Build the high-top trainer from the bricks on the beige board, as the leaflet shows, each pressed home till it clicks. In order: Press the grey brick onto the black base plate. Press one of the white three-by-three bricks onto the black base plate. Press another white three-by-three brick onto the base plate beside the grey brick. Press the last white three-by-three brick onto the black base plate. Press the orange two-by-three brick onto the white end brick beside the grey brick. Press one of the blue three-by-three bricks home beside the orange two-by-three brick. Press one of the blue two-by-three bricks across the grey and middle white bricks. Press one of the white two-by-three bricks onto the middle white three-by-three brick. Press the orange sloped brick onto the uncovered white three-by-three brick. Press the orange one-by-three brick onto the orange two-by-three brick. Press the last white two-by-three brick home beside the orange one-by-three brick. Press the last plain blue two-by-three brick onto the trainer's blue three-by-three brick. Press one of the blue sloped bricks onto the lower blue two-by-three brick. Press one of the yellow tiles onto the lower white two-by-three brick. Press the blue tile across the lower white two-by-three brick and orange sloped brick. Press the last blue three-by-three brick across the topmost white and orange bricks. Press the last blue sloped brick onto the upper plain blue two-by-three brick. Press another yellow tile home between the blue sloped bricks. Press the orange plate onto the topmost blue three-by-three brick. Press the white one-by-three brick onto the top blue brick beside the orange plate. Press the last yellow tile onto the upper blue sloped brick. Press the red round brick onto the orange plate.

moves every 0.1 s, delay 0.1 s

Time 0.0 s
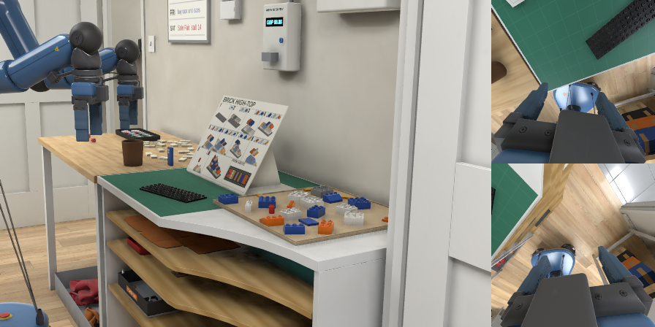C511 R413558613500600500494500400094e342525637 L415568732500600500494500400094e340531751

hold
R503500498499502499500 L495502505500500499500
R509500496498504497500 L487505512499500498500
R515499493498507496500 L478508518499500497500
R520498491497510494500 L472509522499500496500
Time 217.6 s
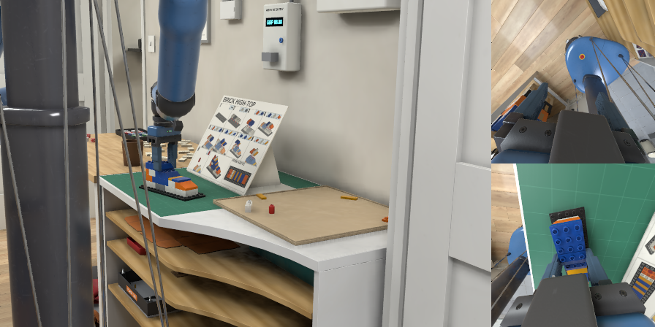C511 R446597708500600500570500571047e463536631 L377592627498600492593499464094e363531554

hold
hold
hold
hold
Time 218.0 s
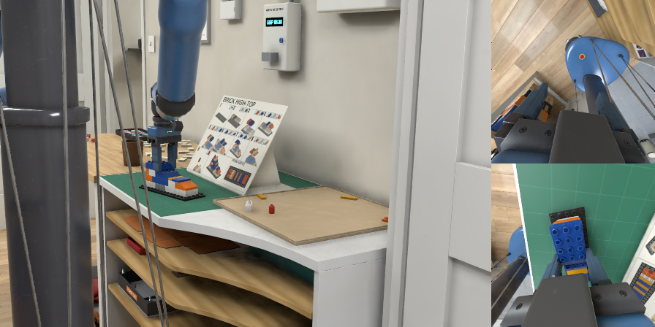C511 R446597708500600500570500571047e463536631 L377592627498600492593499464094e363531554

hold
R500505500
R500500500500500500511
R500498500
hold
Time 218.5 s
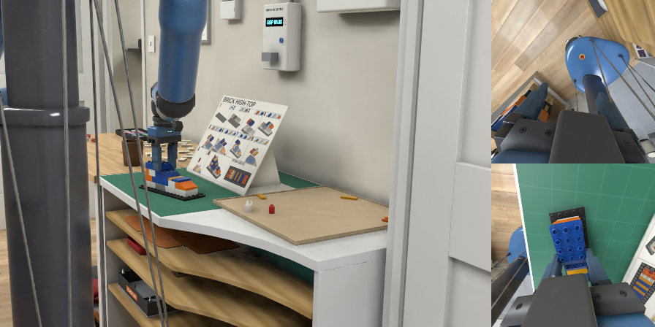C511 R446597709500600500570500571047e463536630 L377592628498600491593499464094e363532554

hold
hold
hold
R500500500
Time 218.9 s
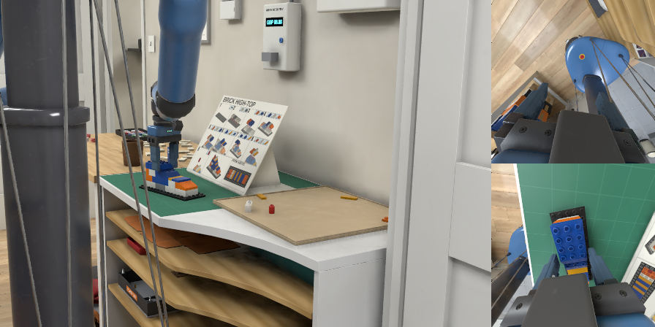C511 R446597708500600500570500571058e463536630 L377592628498600492593499464094e363532554

R500496500
R501491500
R505486498500502500500
R513482495500505500500
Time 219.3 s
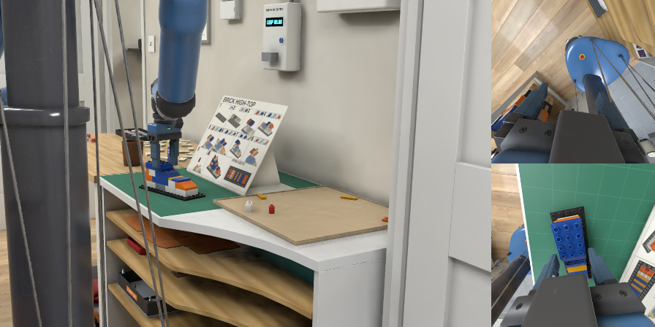C511 R446594708500600500570500571058e463536630 L377592628498600491593499464094e363531554

R527483490501510499500
R540487486501516499503
R553493481502522500500
R562498478502525500500
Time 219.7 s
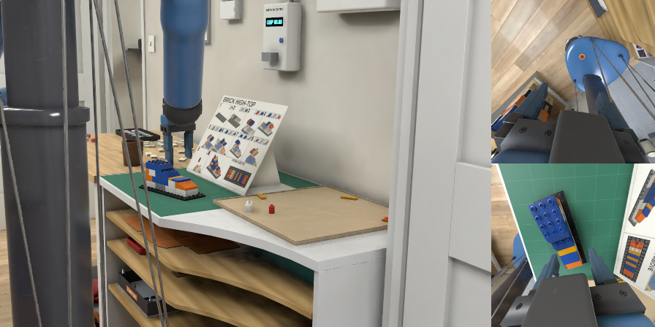C511 R460587704501600502583498556058e468540625 L377592628498600491593498464094e363531554

R565500477502526500500
R566500477503527500500
R566500477503527500500
R566500477503526500500
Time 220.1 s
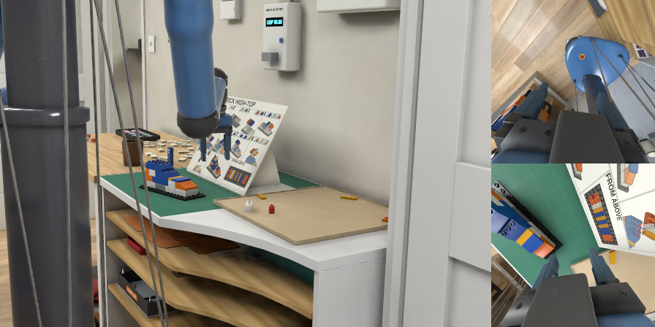C511 R492587693502600506599498514061e480547612 L377592628498600491593499464094e363531554

R566501479503525500500
R566503482503523500500
R567506486503519500500
R568508490503514499500
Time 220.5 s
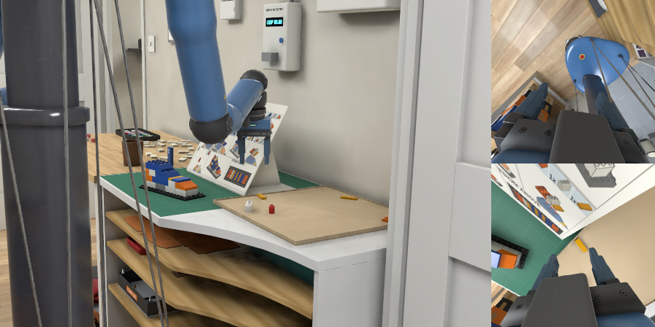C511 R521588685503599511598499480061e489548608 L377592628498600491593499464094e363531554

R569510494504511498500
R570512496504509498500
R569513497504508498500
R569513498505508498500
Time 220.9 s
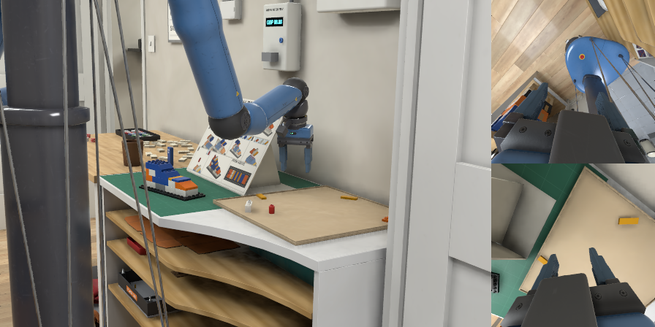C511 R551593683507599515594499466061e500545610 L377592628498600491593498464094e363531554

R567514498504508498500
R563514497504507498500
R551513498504505498500
R537513499503504499500
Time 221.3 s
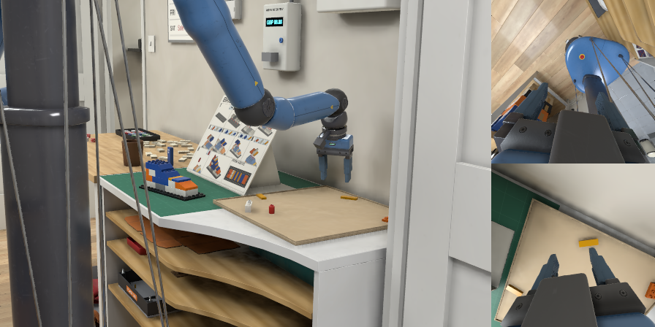C511 R578600682510597520590500456061e515536615 L377592628498600491593499464094e363531554

R521511500
R508508501501501499500
R502504501
hold
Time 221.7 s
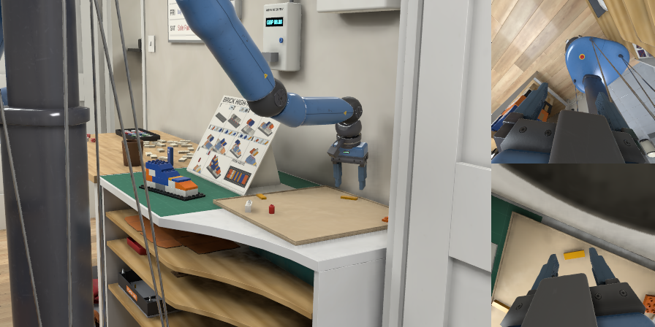C511 R584603682511597522589501454061e519533616 L377592628498600491593499464094e363531554

hold
hold
hold
R500503501
R500507501499500500500
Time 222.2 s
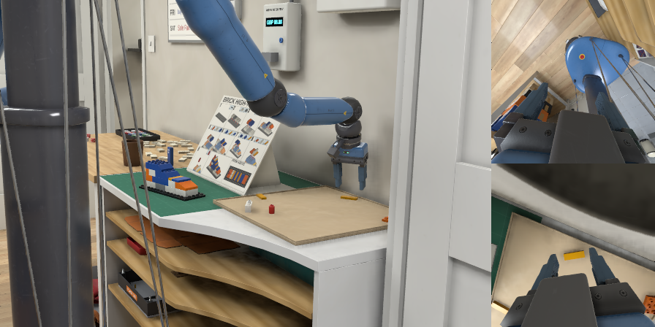C511 R584603683511597522589500454061e519533616 L377592628498600491593499464094e363531554

R500512501
R500516501
R500514500
R500508500
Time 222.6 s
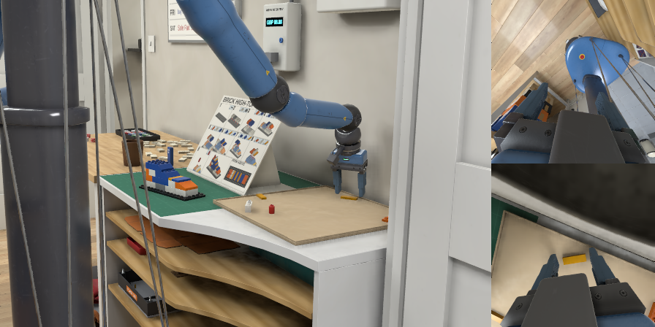C511 R584609683511597521589500454061e521531618 L377592628498600491593499464094e363531554

hold
hold
R500500500500499500497
R500500500500499500496
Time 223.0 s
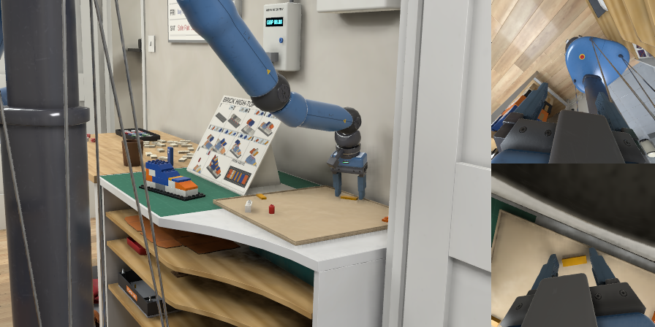C511 R584611683511597521589500454061e521530619 L377592628498600491593499464094e363531554

hold
R500500499500500500497
hold
R500499500500500500497
